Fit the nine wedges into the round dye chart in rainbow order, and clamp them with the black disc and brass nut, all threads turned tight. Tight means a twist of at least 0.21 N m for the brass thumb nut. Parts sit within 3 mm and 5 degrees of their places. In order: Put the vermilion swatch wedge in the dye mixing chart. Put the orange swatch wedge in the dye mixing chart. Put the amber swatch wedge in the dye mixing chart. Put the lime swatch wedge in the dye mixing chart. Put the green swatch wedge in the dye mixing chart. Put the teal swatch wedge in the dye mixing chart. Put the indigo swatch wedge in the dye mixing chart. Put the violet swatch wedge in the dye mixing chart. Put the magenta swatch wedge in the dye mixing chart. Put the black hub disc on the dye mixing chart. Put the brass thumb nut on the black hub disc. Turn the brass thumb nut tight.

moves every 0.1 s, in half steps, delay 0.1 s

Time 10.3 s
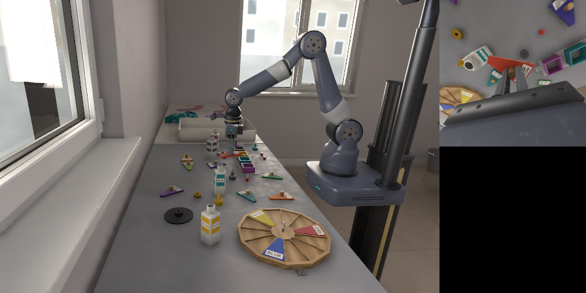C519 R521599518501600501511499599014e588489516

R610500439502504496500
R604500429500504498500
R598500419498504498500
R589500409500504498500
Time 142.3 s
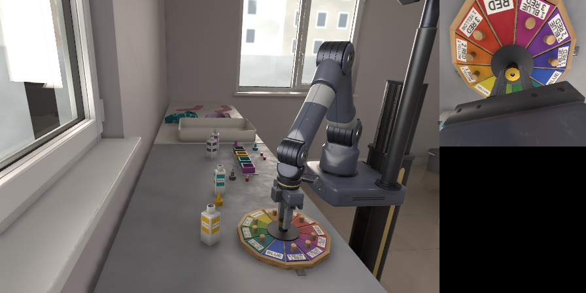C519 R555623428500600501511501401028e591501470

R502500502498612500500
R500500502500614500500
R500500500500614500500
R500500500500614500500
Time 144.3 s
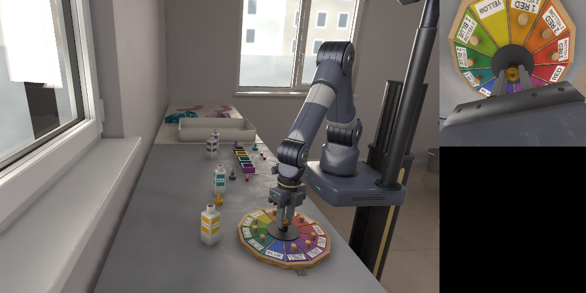C519 R556623428501600500589499546027e591501470

R498500504500610500500
R498500504500588500500
R500500504500566500500
R500500504500534500500
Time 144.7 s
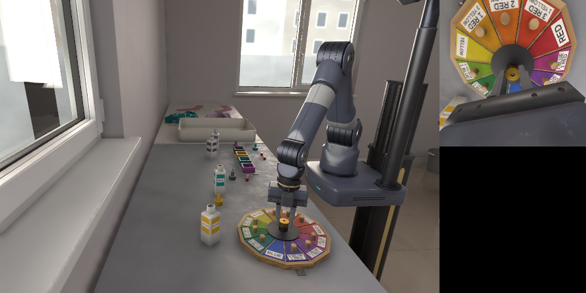C519 R555623428500600500595500469027e591501470

hold
R500500504500502500500
hold
hold
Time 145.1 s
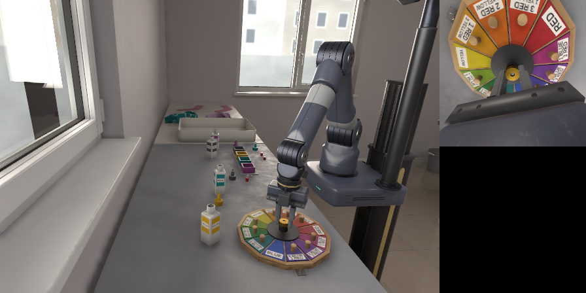C519 R555623428500600500589500455027e591501470

R500500504500498500512
hold
hold
hold
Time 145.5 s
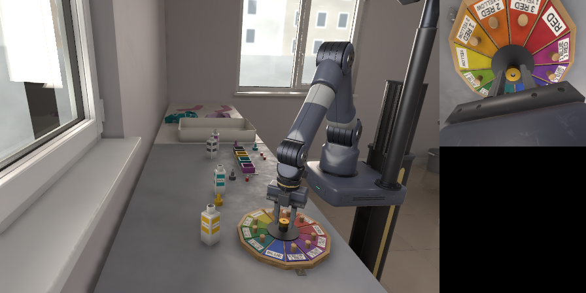C519 R555624428500600500589500455039e591501470

R500498502500494500500
R500498502500468500500
R502498502498438500500
R502498502498410500500
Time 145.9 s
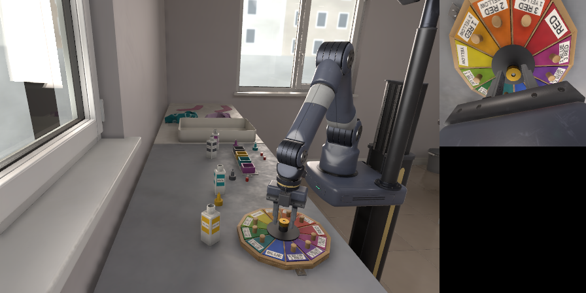C519 R555623428501600501593500464039e591501470

R500498502500392502500
R500498500500384502500
R502500500500380500500
R502500502500382500500
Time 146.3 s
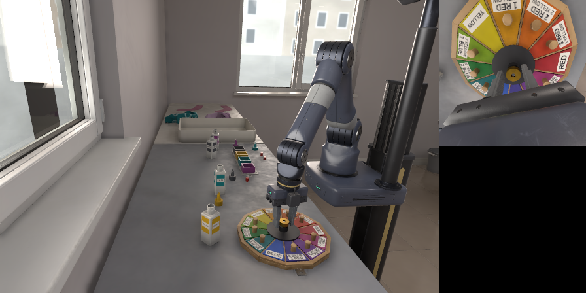C519 R555623428500600500592500540039e591501470

R500498502500382500500
R500498502500382500500
R500498502500384500500
R502498502500380500500
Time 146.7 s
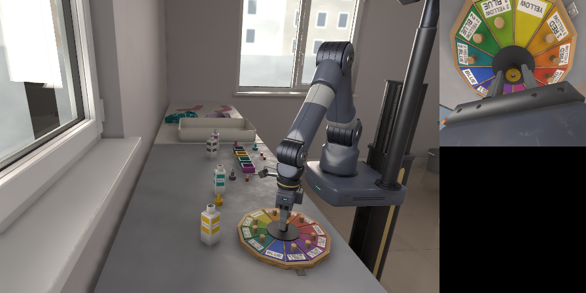C519 R555623428501600500527500596039e591501470

R502498502500384500500
R502500502500382500500
R500500502500382502500
R500498502500382502500
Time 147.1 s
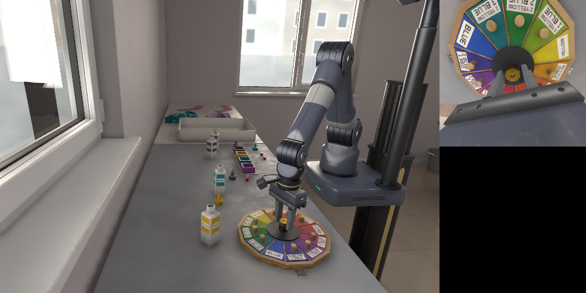C519 R555623428501600501441500581039e591501470

R502498502500384500500
R502498502500384500500
R500500502500380500500
R500500502500384500500
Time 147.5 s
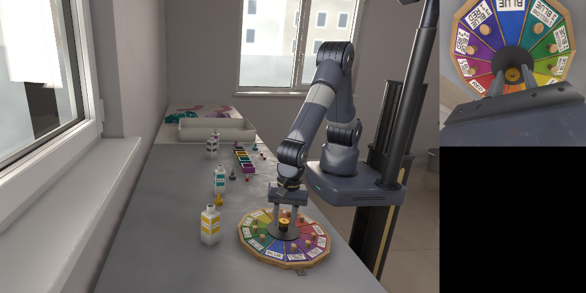C519 R555623428500600500400500504039e591501470

R500498502500382500500
R500498502500382502500
R500498502500382502500
R502498500500384500500
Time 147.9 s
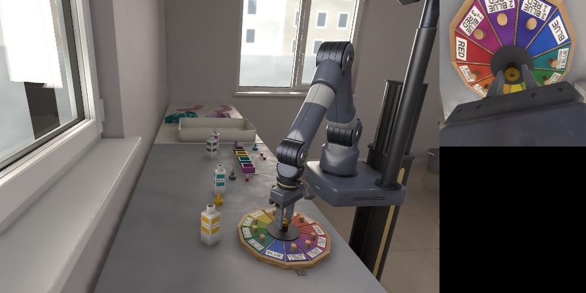C519 R555623428500600500435500424039e591501470

R502498500500386500500
R502500502500400500500
R500500502500424500461
R500498502500456500500
